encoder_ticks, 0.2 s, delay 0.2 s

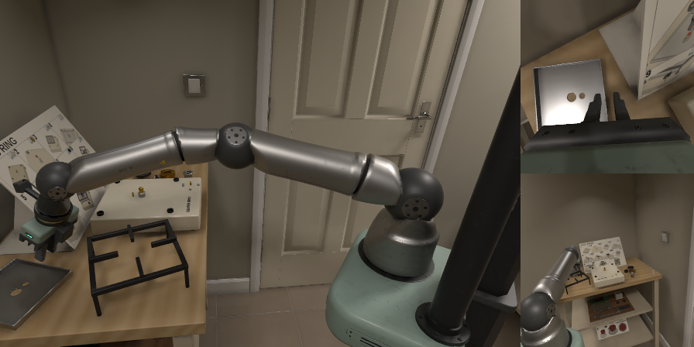R joints -15 76 52 42 112 -57 40, 747 392 51, 41 10 -91, 25 -97 0, 22. Torso joints 549. Base. Camera 25 686 582, 43 -78 -45, -87 -50 4
1877,2912,2639,2524,3328,1395,2498,22,549,0,0,2048

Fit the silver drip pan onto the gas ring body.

1868,2931,2644,2502,3323,1416,2466,22,549,0,0,2048
